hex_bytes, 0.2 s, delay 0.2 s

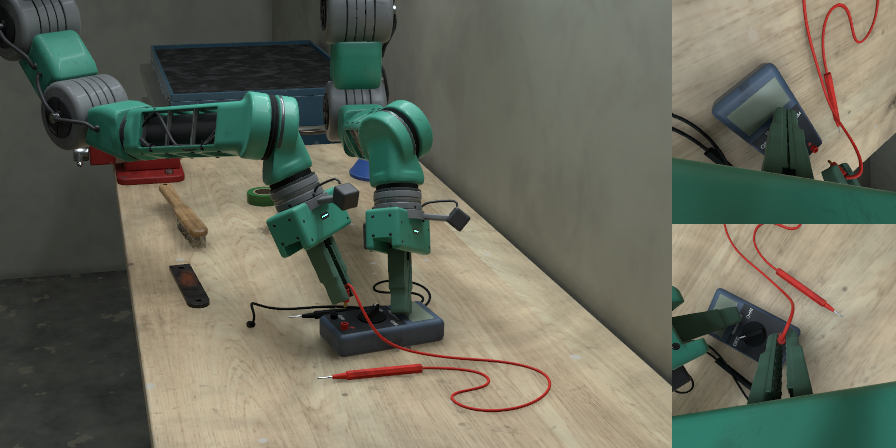R 15 541 1298, 41 89 -21, -46 0 -89, 8. L 87 578 1333, 3 90 -44, -44 -39 -81, 0. Camera 609, 0 32 95, 100 0 0

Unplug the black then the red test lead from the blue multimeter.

8078067F7800800800FF87FB7FA7FD800800800FF2
